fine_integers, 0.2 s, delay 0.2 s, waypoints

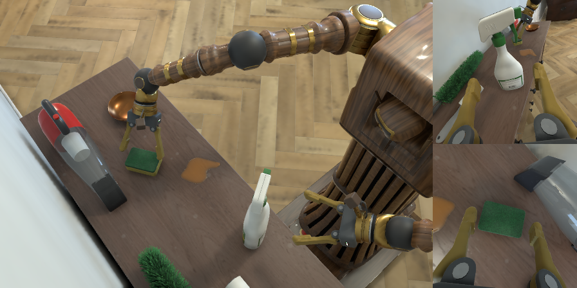R 638 -456 861, 49 36 -79, 58 -81 -1, 100. L 473 11 994, 50 -80 -35, -85 -53 1, 100. Camera 831 174 1919, -30 -41 -86, -78 63 -3
63816,-45566,86085,-26638,-8572,-8983,10000,47265,1104,99394,19275,-10572,13366,9981

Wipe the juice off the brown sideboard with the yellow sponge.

64955,-44726,82838,-26605,-8497,-9049,10000,47229,1002,99382,19221,-10615,13445,9981
